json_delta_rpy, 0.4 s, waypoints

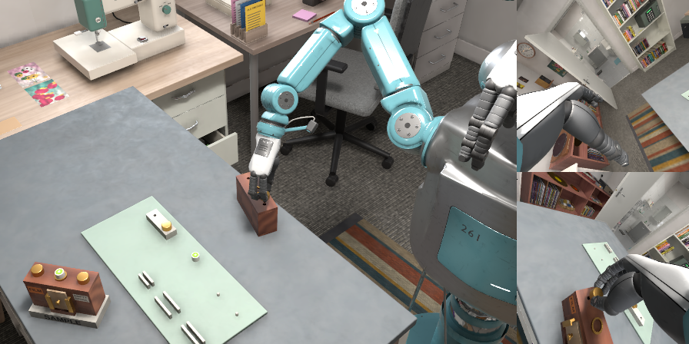R 310 -478 125, 2 1 -100, 97 26 2, 15, tips 15 31 124, 24 61 125, 5 60 125. L 437 7 614, 11 0 -99, -99 0 -11, 96, tips 15 12 123, 21 -106 124, 4 -106 125. Base. Camera 1042 165 1048, -56 -50 -66, -67 75 -1

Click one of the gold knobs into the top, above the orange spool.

{"right": {"position": {"x": 0.4, "y": 0.5, "z": -9.7}, "grip": 0.00, "thumb": {"thumb_x": 1.5, "thumb_y": 26.1, "thumb_z": -10.1}, "index": {"index_x": -3.4, "index_y": -14.9, "index_z": -5.3}, "middle": {"middle_x": 0.0, "middle_y": -13.8, "middle_z": -6.3}}, "left": {"position": {"x": -0.6, "y": 0.3, "z": -0.3}, "rotation": {"roll": 0.0, "pitch": 0.5, "yaw": 0.1}}, "base": {"forward": 0.0, "left": 0.1, "turn_left": 0.0}}
